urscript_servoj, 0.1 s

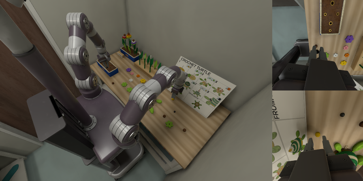R joints -7 51 29 53 0 46 81, 567 -127 64, 1 1 -100, -97 -26 -1, 33. L joints 44 9 30 110 -3 28 36, 296 429 176, 2 6 -100, 98 -21 1, 13. Torso joints 753. Base. Camera -7 -387 876, 36 49 -79, 77 -64 -4
servoj([-0.1175, 0.8946, 0.5046, 0.9286, 0.0086, 0.8032, 1.4179]) # right
rq_move(164) # right
servoj([0.7766, 0.1630, 0.5221, 1.9126, -0.0604, 0.4897, 0.6365]) # left
rq_move(220) # left
set_torso([0.753])
set_base([0.000, 0.000, 0.0000])

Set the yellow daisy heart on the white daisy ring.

servoj([-0.1175, 0.9217, 0.5043, 0.9140, 0.0084, 0.7909, 1.4177]) # right
servoj([0.7761, 0.1636, 0.5219, 1.9119, -0.0608, 0.4904, 0.6374]) # left
rq_move(255) # left
set_base([0.000, 0.000, 0.0003])
